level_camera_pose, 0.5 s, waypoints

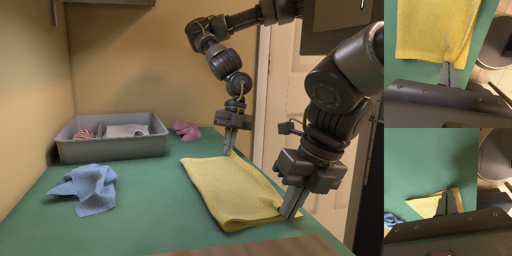R 113 275 830, -17 95 -26, 97 21 15, 2. L 184 277 479, -24 95 20, 95 19 24, 2. Base. Camera 301, 0 24 97, 100 0 0
R528569457483595474597521515002 L546569370476595520595519524002 B500500500

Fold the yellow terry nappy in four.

R530569458483595474597521515000
